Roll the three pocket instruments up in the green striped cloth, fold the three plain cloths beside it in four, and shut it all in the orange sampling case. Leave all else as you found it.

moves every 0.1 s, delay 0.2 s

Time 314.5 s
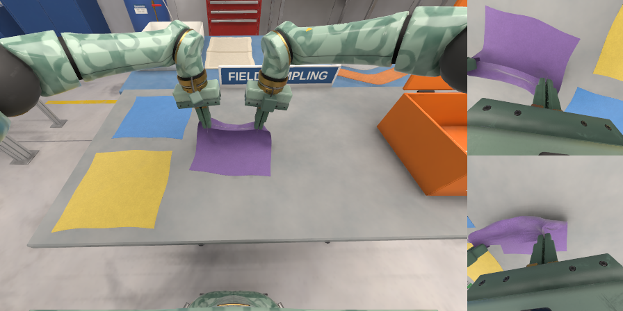C551 R519595351487599497599512498002e576522304 L482595352512599496401512502002e423531304 E500552

R499508484501500500500 L499509485
R499509482 L498509484501500500500
R499511480501500500500 L499511482501500500500
R498512479501500500500 L499512481
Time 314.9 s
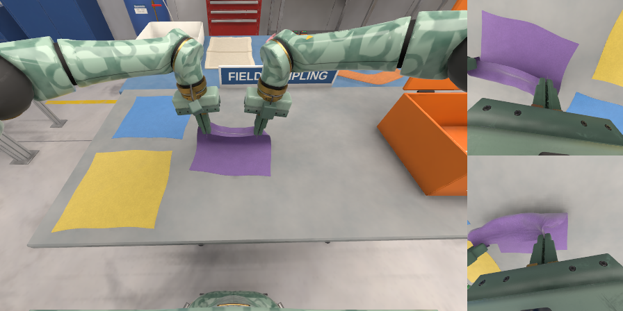C551 R519598346487599498599512498002e579522303 L482598348512599497401512502002e420531304 E500552

R498513478501500500500 L498513480501500500500
R499513477501500500500 L498513480
R499513478 L499513480501500500500
R499512480 L499512482
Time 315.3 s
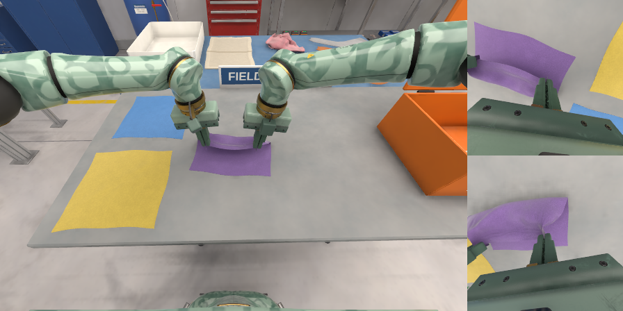C551 R518604336487599500599513498002e584523302 L481604339512599499401512502002e414535302 E500552

R499510482 L499510484
R498509483 L499509485
R499509485 L499508486
R499508486 L499508487
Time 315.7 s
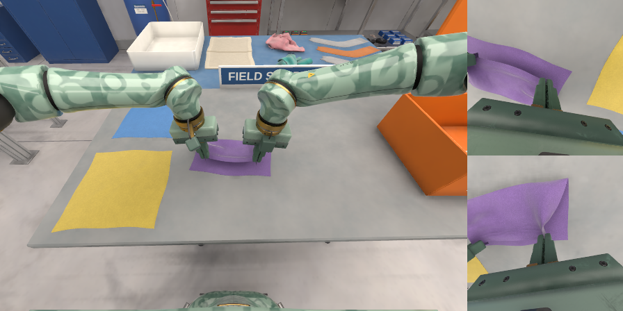C551 R518609328487599500599513498002e585524302 L480609332512599500401512502002e411537300 E500552

R499507489 L499507489
R499505490 L499505491
R500503494 L500503494
hold
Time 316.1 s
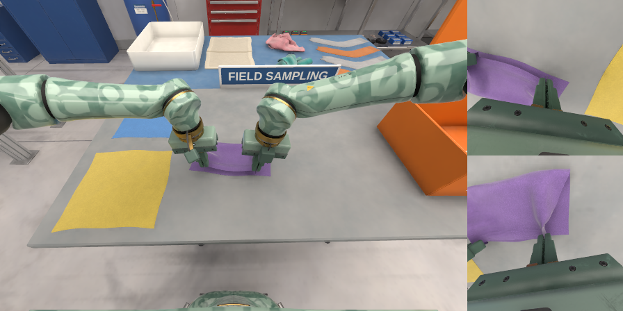C551 R517612323487599499599513498002e586525302 L480612327512599500401512502002e409539300 E500552

hold
hold
R500499499501500500500
hold
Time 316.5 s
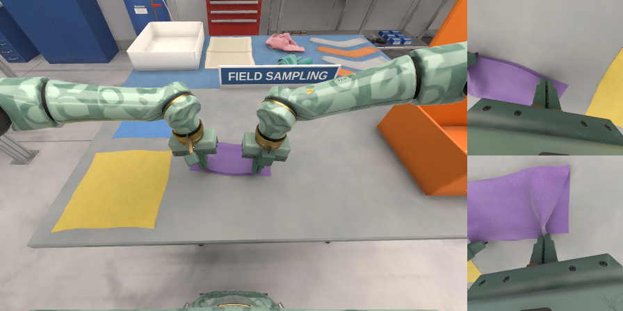C551 R517612323487599499599513498002e586525302 L480612326512599500401512502002e409539300 E500552

hold
hold
R501499500500500499515 L498499500500500500515
R502499500500500499532 L497499500500500501531
R503499500500500499500 L497499500
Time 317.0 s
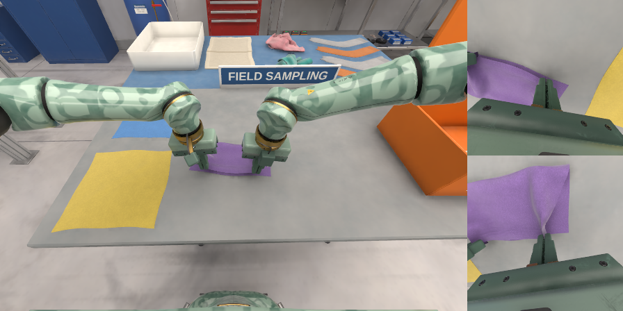C551 R517612323487599500599513498002e586525302 L480612327512599500401512502002e409539299 E500552

R504499500500500499518 L497499500500500501519
R505498499500500498500 L495498499500500502500
R506497499500500498518 L493497499500500502517
R507495499500500498500 L492495499500500502500
